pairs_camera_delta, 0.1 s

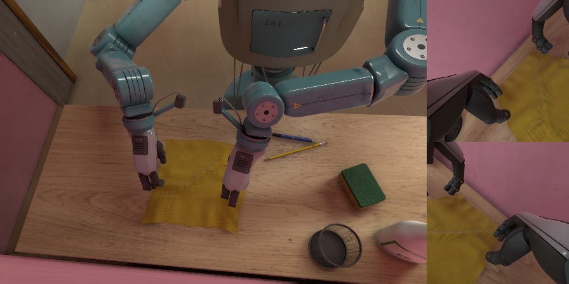R -127 68 700, 14 42 90, -11 91 -40, 38, tips 15 21 125, 21 74 125, 4 73 125. L 46 95 673, 0 39 92, 28 -88 38, 38, tips 15 -20 125, 22 -73 126, 4 -74 125. Camera 717, -8 -41 -91

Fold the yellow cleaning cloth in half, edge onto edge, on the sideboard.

R: position x=+0 y=+6 z=+8 rotation rx=-0.1 ry=-0.4 rz=-0.9 grip=-1 index index_x=-1 index_y=+0 index_z=+0 | L: position x=+2 y=+0 z=+11 rotation rx=-0.3 ry=+0.0 rz=-1.1 grip=+1 thumb thumb_x=+0 thumb_y=+0 thumb_z=+0 index index_x=+0 index_y=+0 index_z=+0 middle middle_x=+0 middle_y=+0 middle_z=+0
